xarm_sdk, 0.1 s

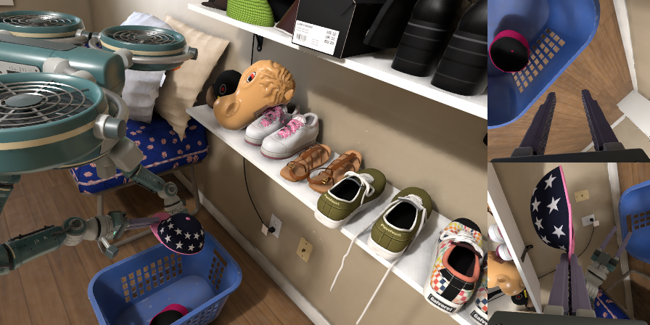R 231 -1 715, 69 65 -32, -45 3 -89, 1. L 309 137 475, 48 -38 -79, 88 18 45, 40. Camera 498 -675 1421, -3 84 -55, 99 11 12
right.set_servo_cartesian([230.6, -1.4, 715.4, -109.8, 18.5, -52.9])
right.set_gripper_position(15)
left.set_servo_cartesian([308.7, 136.5, 474.8, 150.3, 25.0, 88.2])
left.set_gripper_position(429)

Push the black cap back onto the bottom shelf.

right.set_servo_cartesian([230.6, -1.4, 738.3, -109.8, 18.4, -52.8])
right.set_gripper_position(0)
left.set_servo_cartesian([308.8, 136.7, 497.8, 150.4, 25.0, 88.2])
